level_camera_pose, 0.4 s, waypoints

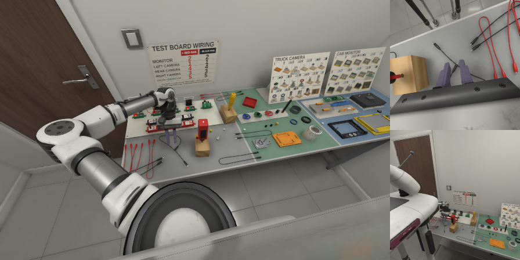R -116 562 368, 5 86 -50, -100 0 -9, 22. Base. Head -11 52. Camera 655, 0 79 61, 100 0 0
R471641342505586450400500491022 B500500500 E500500

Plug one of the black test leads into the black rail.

R478644333532574441412500452022
